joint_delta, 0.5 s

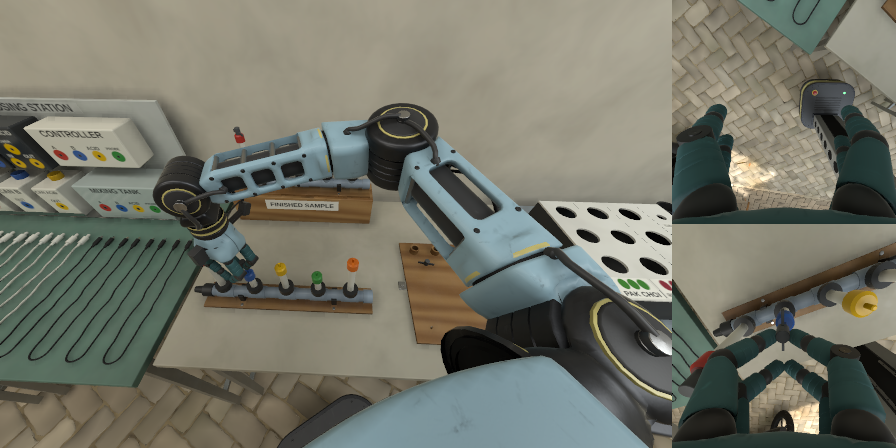R joints 101 12 -101 87 -79 82 35, 454 20 966, 0 0 -100, -79 -62 0, 9, tips 19 -13 130, 19 11 130, -19 8 128, -19 -7 128. L joints 126 95 -102 127 -78 111 -56, 328 377 1068, 0 0 -100, 0 -100 0, 112, tips 19 66 131, 19 -66 131, -19 -66 131, -19 66 131. Torso joints 689. Base. Head -29 47. Camera 123 -37 1389, 59 -34 -73, -49 -87 0

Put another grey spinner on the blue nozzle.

R501505500505500500501491t500504499i500493497m500499500r500500500 B500500500 E500500
